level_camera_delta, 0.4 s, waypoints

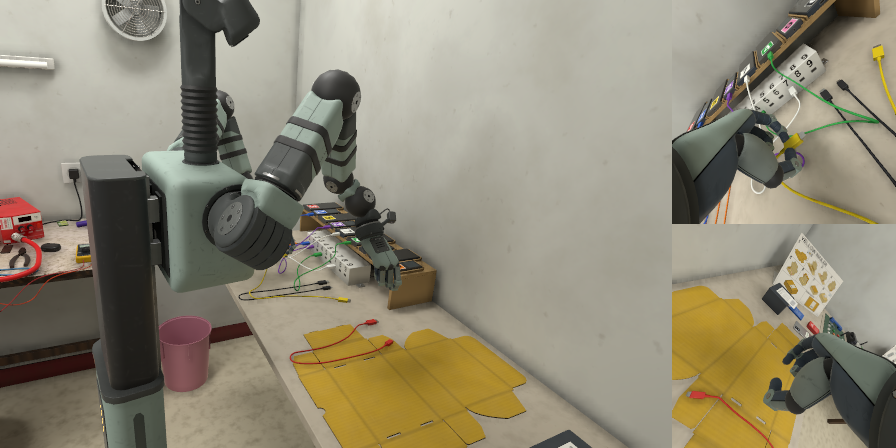R 149 454 884, 11 99 4, 43 -1 -90, 14, tips 14 21 91, 14 58 92, 5 36 63, -8 34 55. L -125 573 1279, 8 99 -10, -79 0 -62, 2, tips 16 -28 90, 19 -48 92, 5 -38 53, -9 -36 47. Base. Camera 647, 3 33 94, 100 -8 0

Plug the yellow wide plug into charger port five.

R500500499500500500499t500500500i500500500m500500500r500500499 L527500465500504500498t502490495i499510493m500500500r500500500 B504529517
